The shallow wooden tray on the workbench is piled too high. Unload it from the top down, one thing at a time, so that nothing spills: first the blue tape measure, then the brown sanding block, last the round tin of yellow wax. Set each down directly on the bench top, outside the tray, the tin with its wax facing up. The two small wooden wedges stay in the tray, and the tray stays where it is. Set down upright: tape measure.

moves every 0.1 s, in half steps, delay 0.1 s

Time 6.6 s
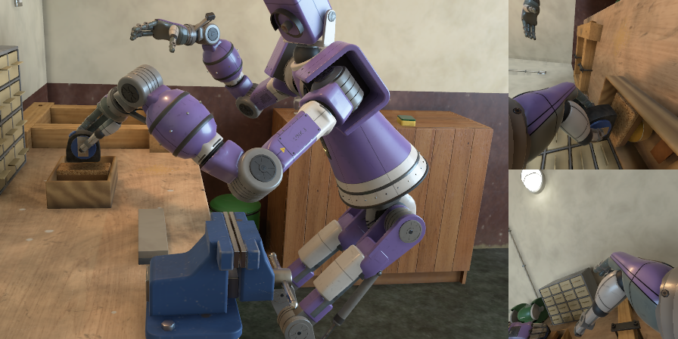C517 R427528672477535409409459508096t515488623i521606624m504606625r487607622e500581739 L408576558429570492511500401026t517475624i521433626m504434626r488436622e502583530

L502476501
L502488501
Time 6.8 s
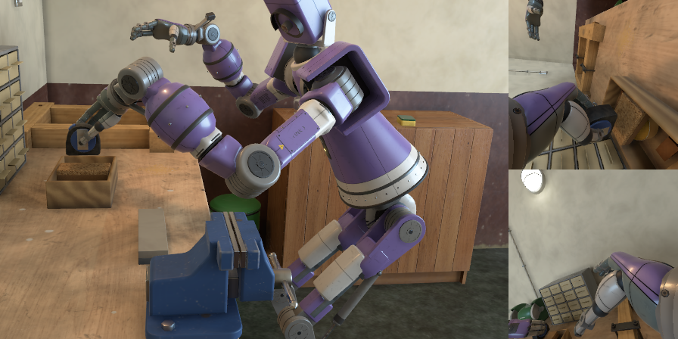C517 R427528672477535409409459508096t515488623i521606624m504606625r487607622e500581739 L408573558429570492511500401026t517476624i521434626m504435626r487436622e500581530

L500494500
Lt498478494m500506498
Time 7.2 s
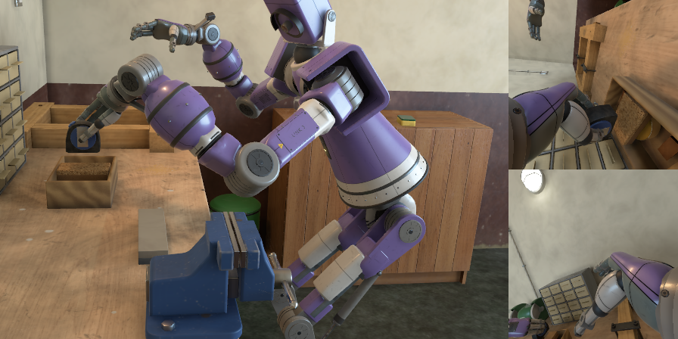C517 R427528672477535409409459508096t515488623i521606624m504606625r487607622e500581739 L408572558429570492511500401026t517476624i521434626m504435626r487436622e500580530

L503500486
L504500471
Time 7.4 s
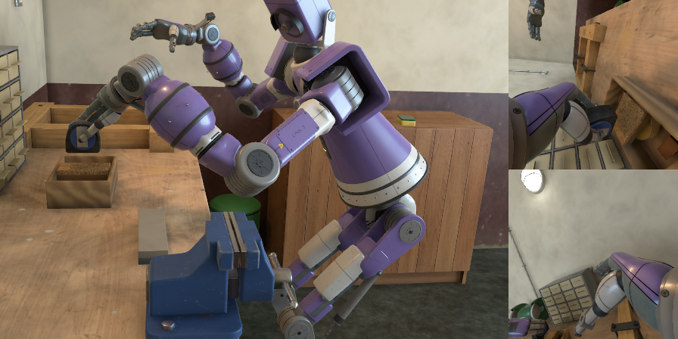C517 R427528672477535409409459508096t515488623i521606624m504606625r487607622e500581739 L408572557429570492511500401026t516476624i521434625m504435626r487436622e500580529

L509500444t498477493
L513502421
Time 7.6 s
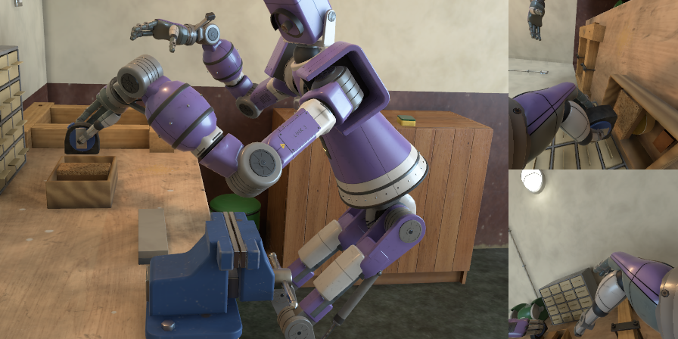C517 R427528672477535409409459508096t515488623i521606624m504606625r487607622e500581739 L409572554429570492511500401026t516476624i521434625m504435626r487436622e501580529

L517504405
L516504398t498478493
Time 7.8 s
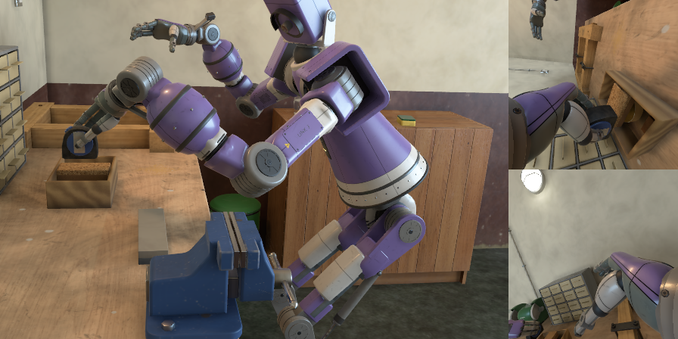C517 R427528672477535409409459508096t515488623i521606624m504606625r487607622e500581739 L411573542429570492511500401026t516476624i521434625m504435626r487435622e504578524

L518504394
L516506398
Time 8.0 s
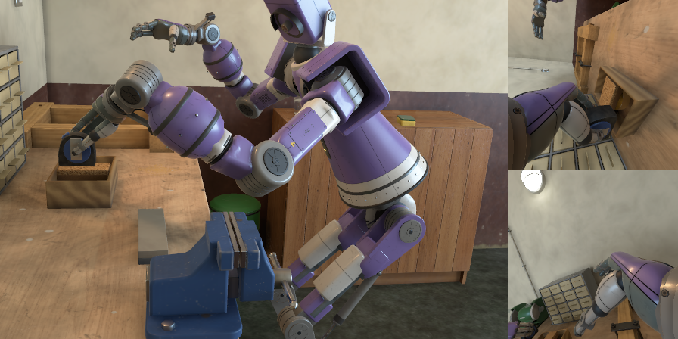C517 R427528672477535409409459508096t515488623i521606624m504606625r487607622e500581739 L412573533429570492511500401026t515476624i521434625m504435626r487435622e506577523

L515522404
L513540416
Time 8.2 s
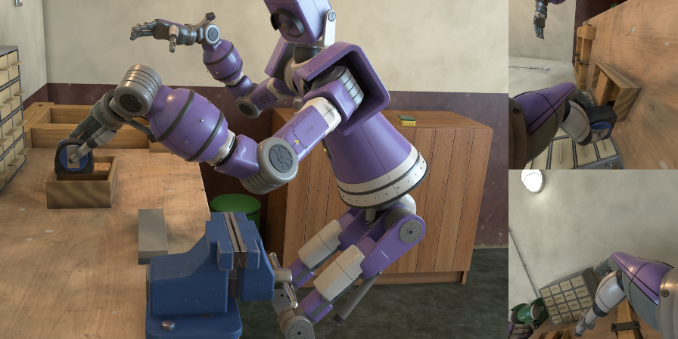C517 R427528672477535409409459508096t515488623i521606624m504606625r487607622e500581739 L414574522429570492511500401026t515476624i521434625m504435626r487435622e507575521

L510566447
L504582475
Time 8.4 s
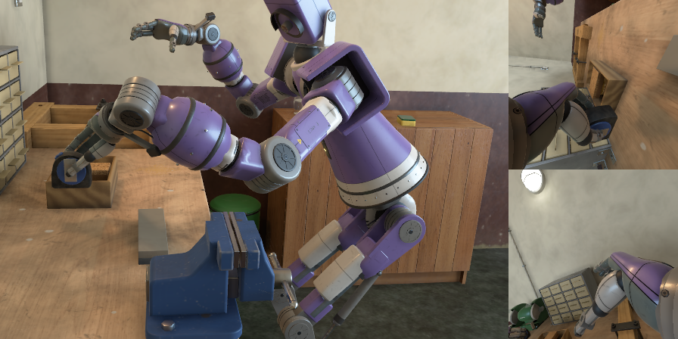C517 R427528672477535409409459508096t515488623i521606624m504606625r487607622e500581739 L415580514429570492511500401026t515476624i521434625m504435626r487435622e509574519

L501578494
L501558498
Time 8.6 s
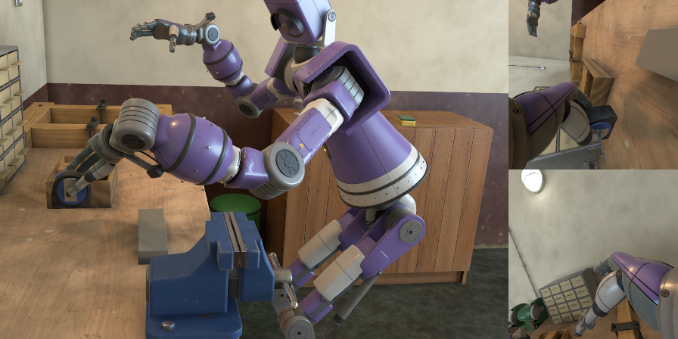C517 R427528672477535409409459508096t515488623i521606624m504606625r487607622e500581739 L415589512429570492511500401026t515476624i521434625m504435626r487435622e511577520

L502540501
L502524501
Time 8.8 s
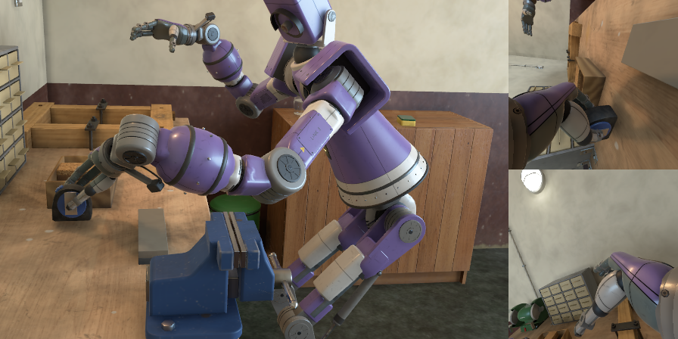C517 R427528672477535409409459508096t515488623i521606624m504606625r487607622e500581739 L416595512429570492511500401026t515476624i521434625m504435626r487435622e512580520

hold
hold
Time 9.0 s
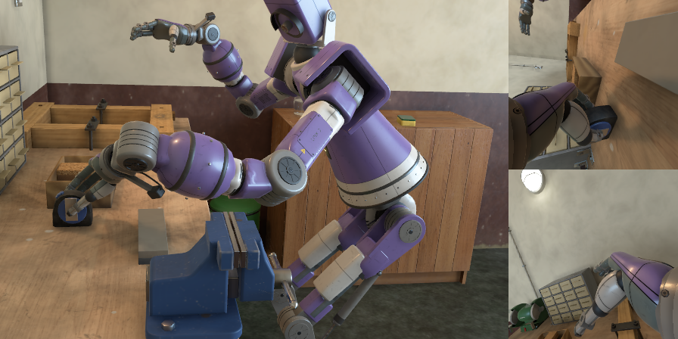C517 R427528672477535409409459508096t515488623i521606624m504606625r487607622e500581739 L416597512429570492511500401026t515476624i521434625m504435626r487435622e512581521

hold
L499500502t499484496i499508497m500504498r500503499
Lt500495499i500502499m500501499r500501500
L500500500t500501500i500499500m500499500r500499500
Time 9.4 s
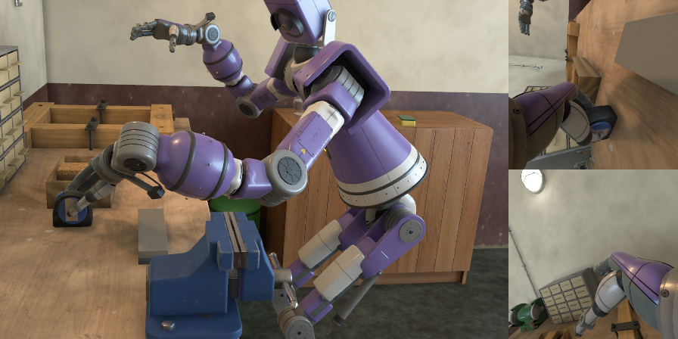C517 R427528672477535409409459508096t515488623i521606624m504606625r487607622e500581739 L416597512429570492511500401027t515476624i521434625m504435626r487435622e512581521

Lt500501500i500499500m500499500r500498500
Lt500502500i500498500m500498500r500498500
Lt500502500i500498500m500497500r500497500
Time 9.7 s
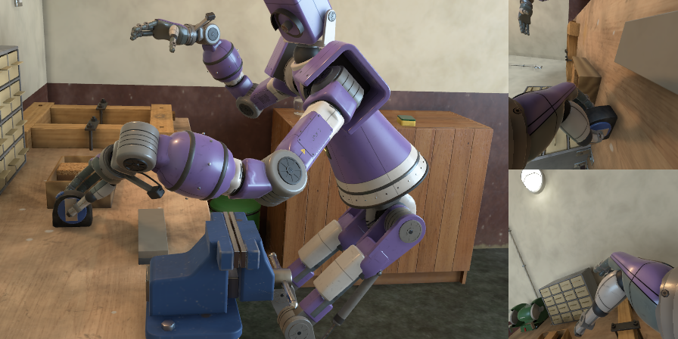C517 R427528672477535409409459508096t515488623i521606624m504606625r487607622e500581739 L416597512429570492511500401031t515478624i521432625m504433626r487433622e512581521

Lt500506500i500493500m500492500r500492500
Lt500510500i500489500m500488500r500486499
Lt500508500i500489500m500489500
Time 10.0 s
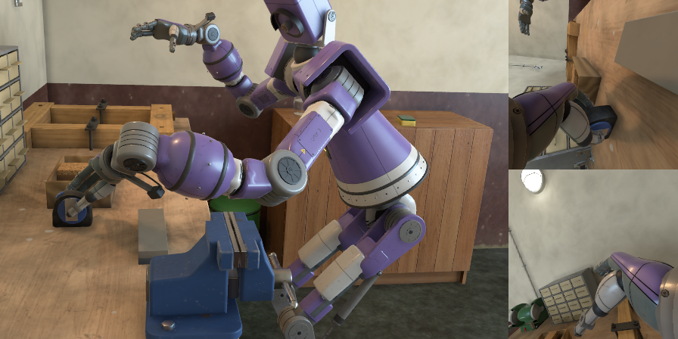C517 R427528672477535409409459508096t515488623i521606624m504606625r487607622e500581739 L416597512429570492511500401038t515481624i521428625m504428626r487429622e512581521

Lt500504500
hold
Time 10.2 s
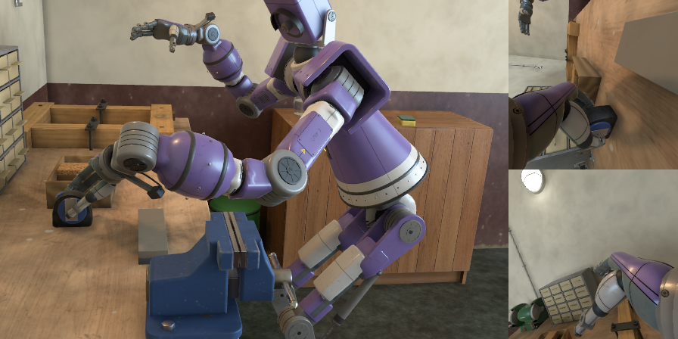C517 R427528672477535409409459508096t515488623i521606624m504606625r487607622e500581739 L416597512429570492511500401052t515487624i521421625m504420626r487420621e512581521

hold
hold
hold
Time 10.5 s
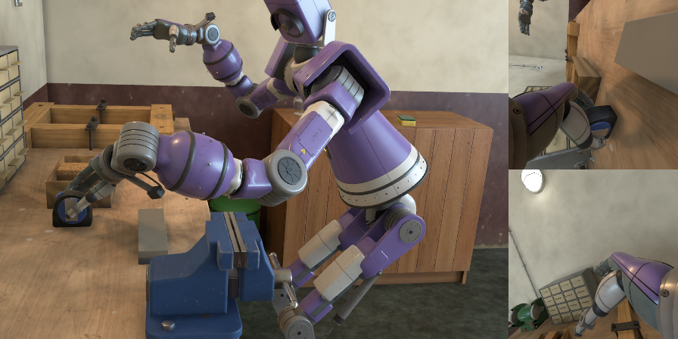C517 R427528672477535409409459508096t515488623i521606624m504606625r487607622e500581739 L416597512429570492511500401053t515487624i521419625m504419626r487419621e512581521

L504490502t500503500i500497500m500497499r500497500
L510476503t500508500i500492500m500492499r500492500
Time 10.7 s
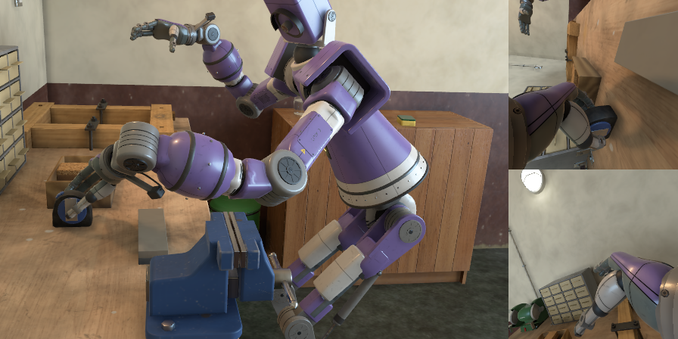C517 R427528672477535409409459508096t515488623i521606624m504606625r487607622e500581739 L416597512429570492511500401053t515487624i521419625m504419626r487419621e512581521

L519456503501498498500t500514500i500487500m500487500r500486500
L527438505t500514500i500487500m500487500r500487500
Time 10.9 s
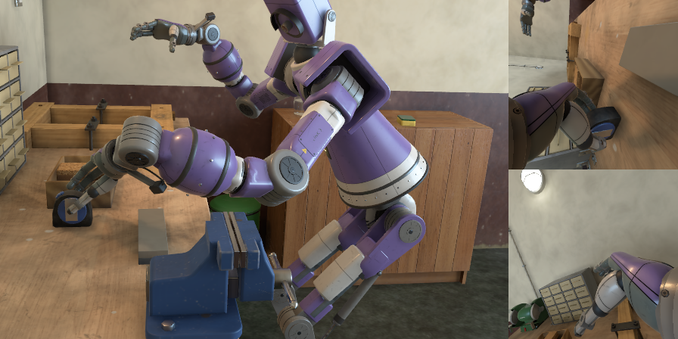C517 R427528672477535409409459508096t515488623i521606624m504606625r487607622e500581739 L417593513429570492511500401063t515492624i521414625m504414625r487414621e513581520

L529424518i500491500m500491500r500491500
L526426536501498498500
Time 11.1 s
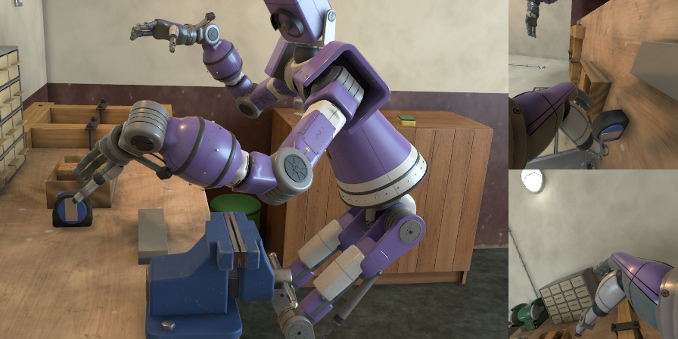C517 R427528672477535409409459508096t515488623i521606624m504606625r487607622e500581739 L420586513430570491512500401081t515501625i521405626m504405625r487405621e515579519

L514444564
L500470586501498498500
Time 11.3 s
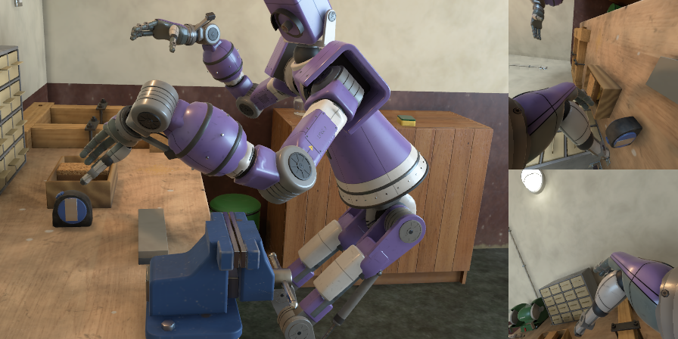C517 R427528672477535409409459508096t515488623i521606624m504606625r487607622e500581739 L423578518430571490513500401086t515504624i521403625m504403625r487402622e516578517

L490488596
L486496599501498498500
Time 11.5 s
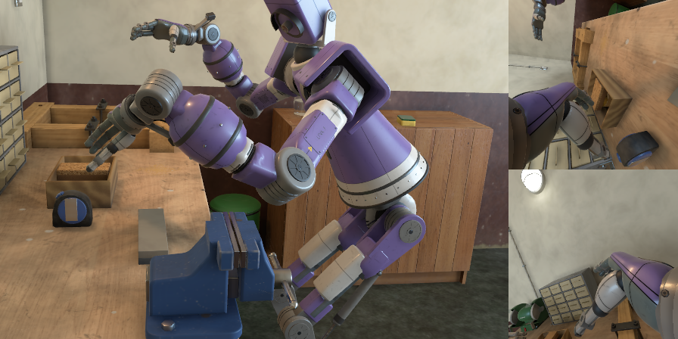C517 R427528672477535409409459508096t515488623i521606624m504606625r487607622e500581739 L422576528431571490514500401086t515504624i521403625m504403625r487402622e516579518

L483502600
L484506598501500498500
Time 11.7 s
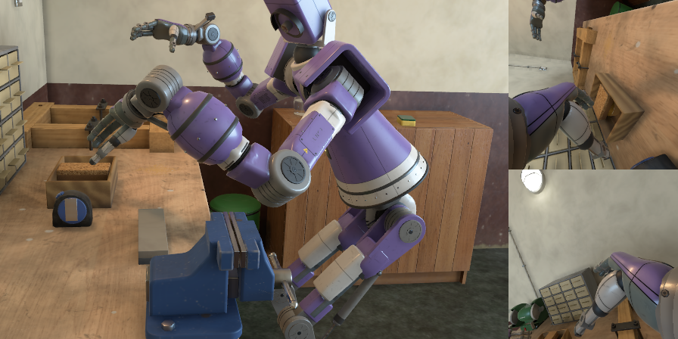C517 R427528672477535409409459508096t515488623i521606624m504606625r487607622e500581739 L421576539431572489515500401086t515504624i521403625m504403625r487402622e514581520

L486510590501500498500
L488514578
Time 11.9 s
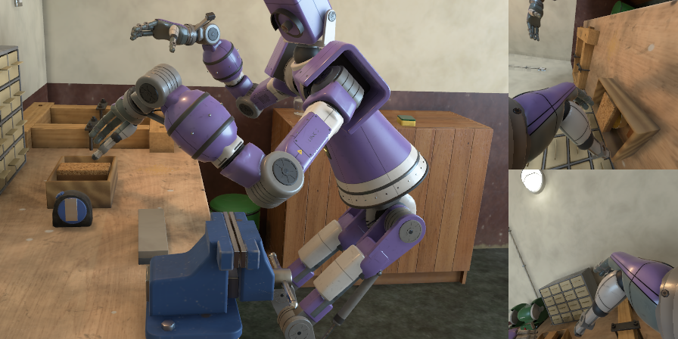C517 R427528672477535409409459508096t515488623i521606624m504606625r487607622e500581739 L419577549432572489515500401086t515504624i521403625m504403625r487402622e511582522

L491514556
L496510534
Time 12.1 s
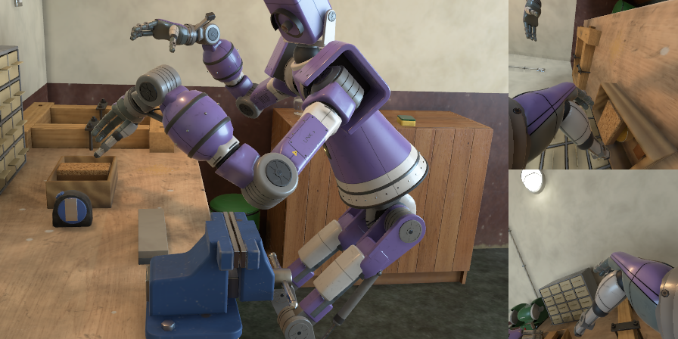C517 R427528672477535409409459508096t515488623i521606624m504606625r487607622e500581739 L418578556432573489516500401086t515504624i521403625m504403625r487402622e509584525

L499504515
hold
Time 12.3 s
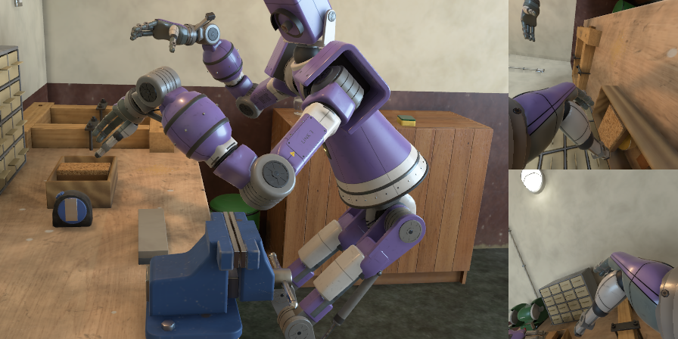C517 R427528672477535409409459508096t515488623i521606624m504606625r487607622e500581739 L417579559432573489515500401086t515504624i521403625m504403625r487402622e508585526

L500500500500498500500
hold
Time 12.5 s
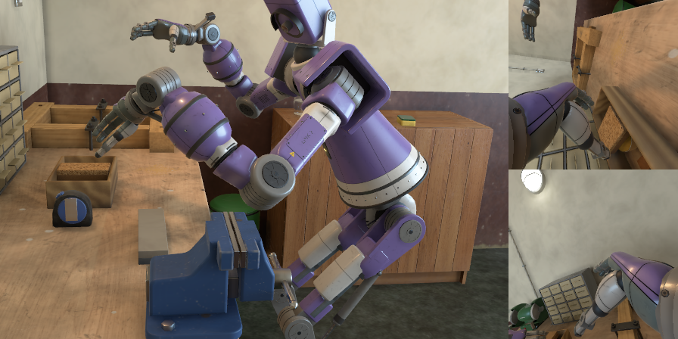C517 R427528672477535409409459508096t515488623i521606624m504606625r487607622e500581739 L417579559432573489516500401086t515504624i521403625m504403625r487402622e508585527

L500500500500500500500
L498502499
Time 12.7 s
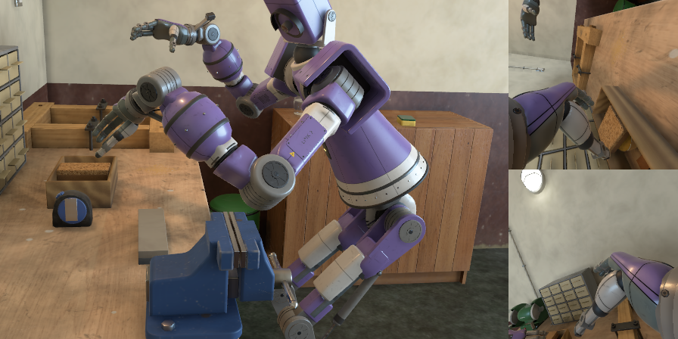C517 R427528672477535409409459508096t515488623i521606624m504606625r487607622e500581739 L417579559432573489516500401086t515504624i521403625m504403625r487402622e508585527

L494510499
L488520498
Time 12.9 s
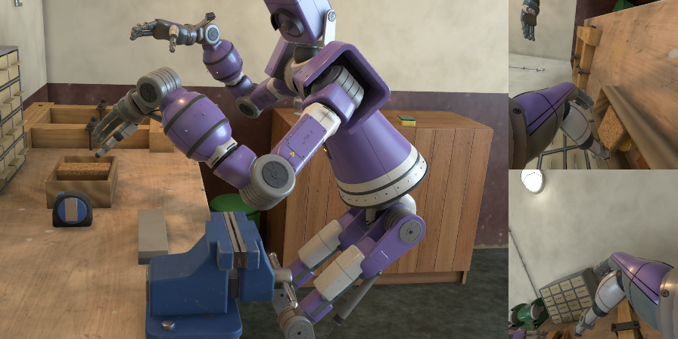C517 R427528672477535409409459508096t515488623i521606624m504606625r487607622e500581739 L417580559432573489516500401086t515504624i521403625m504403625r487402622e508585527

L478536495
L469546495
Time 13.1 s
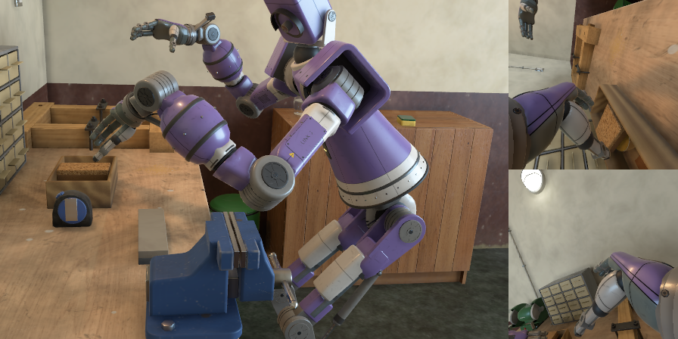C517 R427528672477535409409459508096t515488623i521606624m504606625r487607622e500581739 L415582559432573489516500401086t515504624i521403625m504403625r487402622e508586527

L471546496
L477538497
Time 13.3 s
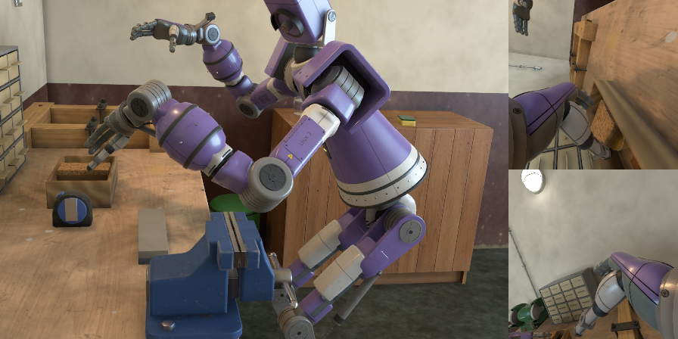C517 R427528672477535409409459508096t515488623i521606624m504606625r487607622e500581739 L411588558432573489516500401086t515504624i521403625m504403625r487402622e507588529

L484530496
L488520498
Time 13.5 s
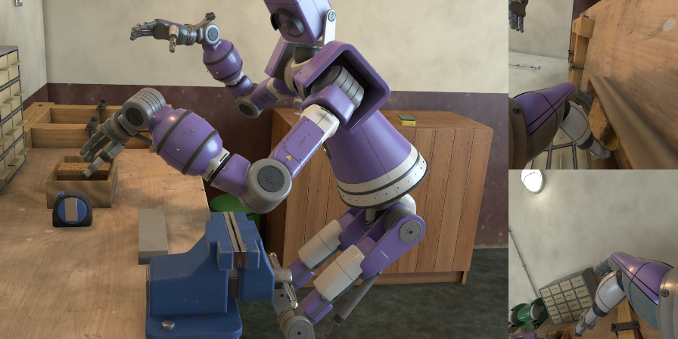C517 R427528672477535409409459508096t515488623i521606624m504606625r487607622e500581739 L410591558432573489516500401086t515504624i521403625m504403625r487402622e507588530

hold
hold
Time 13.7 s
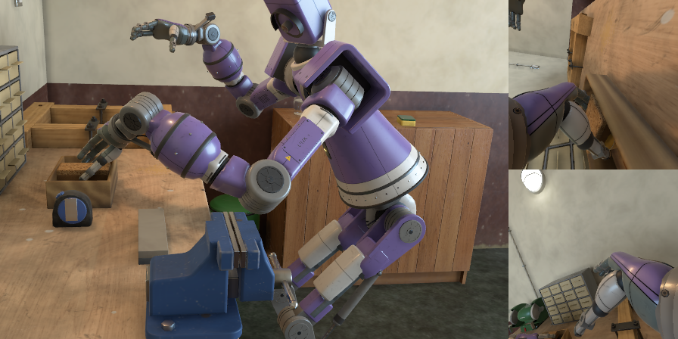C517 R427528672477535409409459508096t515488623i521606624m504606625r487607622e500581739 L408593558432573489516500401086t515504624i521403625m504403625r487402622e506589531

L500500500
Lt500495500i500505500m500506500r500506500
Lt500489500i500511500m500512500r500511500
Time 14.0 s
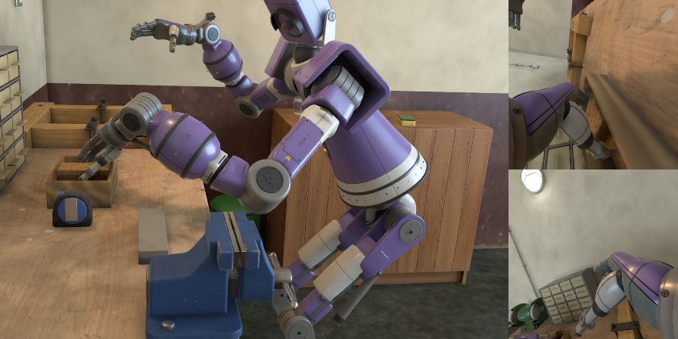C517 R427528672477535409409459508096t515488623i521606624m504606625r487607622e500581739 L408593558432573489516500401086t515504624i521403625m504403625r487402622e506589531

Lt500488500i500511500m500512500r500512500
Lt500489500i500511500m500512500r500512500
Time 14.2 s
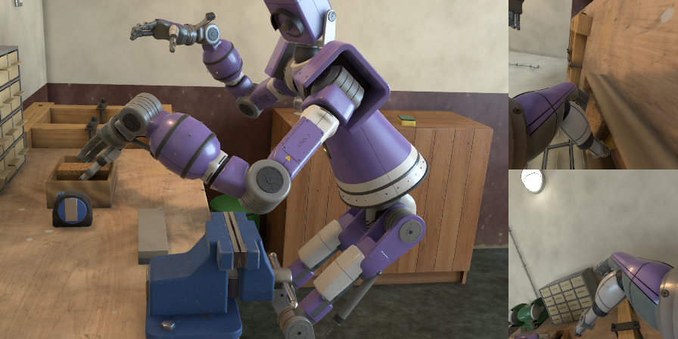C517 R427528672477535409409459508096t515488623i521606624m504606625r487607622e500581739 L408593558432573489516500401076t515499625i521408626m504408625r487408622e506589531

Lt500489500i500511500m500512500r500512500
Lt500490500i500511500m500510500r500510500
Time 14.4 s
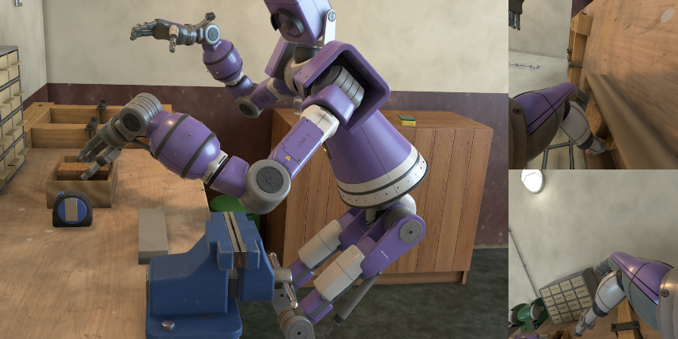C517 R427528672477535409409459508096t515488623i521606624m504606625r487607622e500581739 L408593558432573489516500401062t515492625i521415626m504416625r487415622e506589531

Lt500496500i499500500m500500499r500502500
Lt501486499i500502499m500500499r500498500
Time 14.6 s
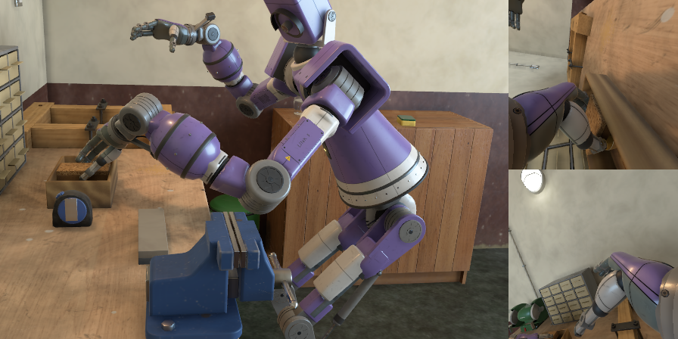C517 R427528672477535409409459508096t515488623i521606624m504606625r487607622e500581739 L408593558432573489516500401058t515492625i521419626m504419626r487422622e506589531

Lt501477497i500507499m500502499
Li500510499m500506499
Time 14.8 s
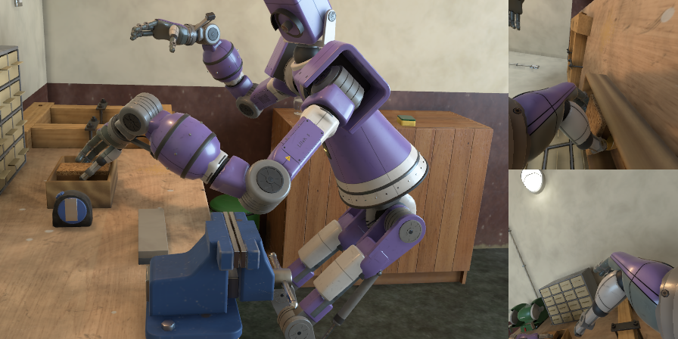C517 R427528672477535409409459508096t515488623i521606624m504606625r487607622e500581739 L408593558432573489516500401059t515491625i521417626m504417625r487421622e506589531

L500494500t501478497i499514499m501510499r501504500
L500484500t500479497i499515498m501511498r501506500
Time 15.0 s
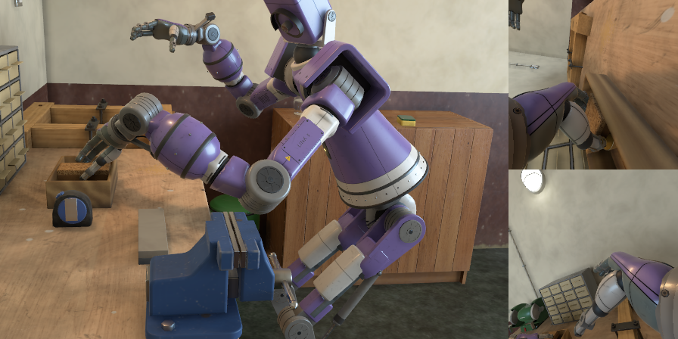C517 R427528672477535409409459508096t515488623i521606624m504606625r487607622e500581739 L408593558432573489516500401057t516488624i521416625m504416625r487419622e506589531

L500470500
L500454500t500478497m500510498r500502500
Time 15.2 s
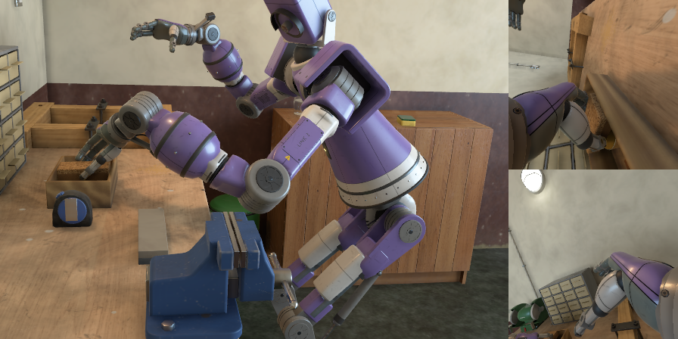C517 R427528672477535409409459508096t515488623i521606624m504606625r487607622e500581739 L408592558432573489516500401056t516489624i521417625m504417625r487422622e506589531

L500450500i500513499r500503499
L500462500
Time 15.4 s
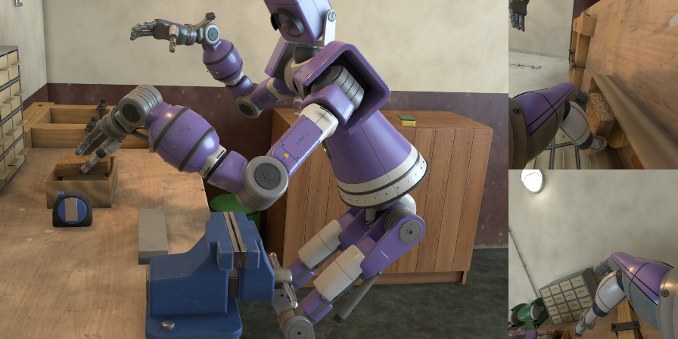C517 R427528672477535409409459508096t515488623i521606624m504606625r487607622e500581739 L408586558432572489516500401056t516489624i521418625m504418625r487423622e504585530

L500478500
hold
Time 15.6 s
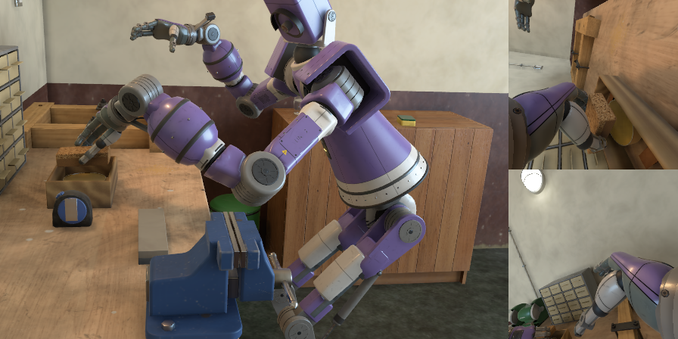C517 R427528672477535409409459508096t515488623i521606624m504606625r487607622e500581739 L408582558432573489516500401057t516489624i521418625m504418625r487423621e503584530

hold
hold
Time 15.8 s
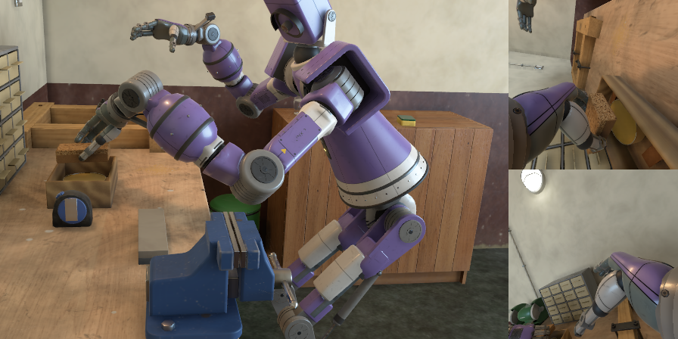C517 R427528672477535409409459508096t515488623i521606624m504606625r487607622e500581739 L408581558432573489516500401056t516489624i521418625m504418625r487423621e503584530

L509500505
L520498513
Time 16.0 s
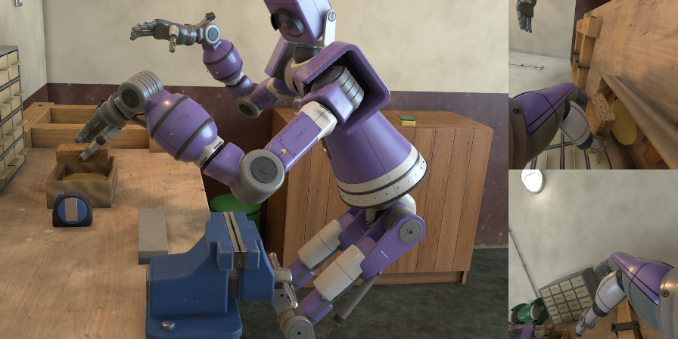C517 R427528672477535409409459508096t515488623i521606624m504606625r487607622e500581739 L408582558432573489516500401056t516489624i521418625m504418625r487423621e503584530

L538498527
L556498539
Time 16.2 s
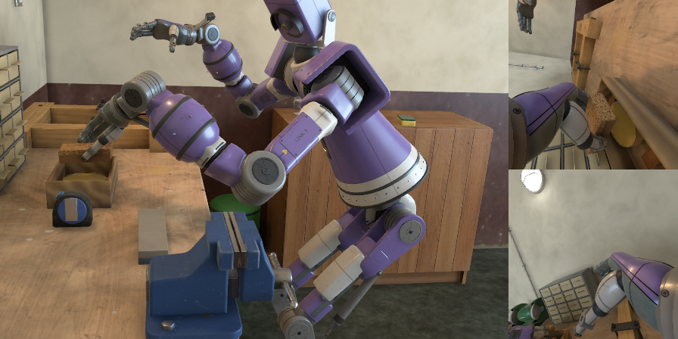C517 R427528672477535409409459508096t515488623i521606624m504606625r487607622e500581739 L410581559432573489516500401056t516489624i521418625m504418625r487423621e504584529

L572498547e533526493
L577498552
